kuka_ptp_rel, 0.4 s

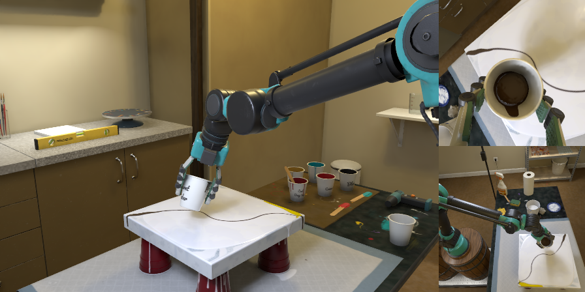R joints 10 17 111 7 68 -142, 901 -129 244, 38 5 -92, -69 -65 -32, 67. Camera 210 518 616, 66 -71 -25, -73 -68 0

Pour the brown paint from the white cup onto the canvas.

GRIP(63.6)
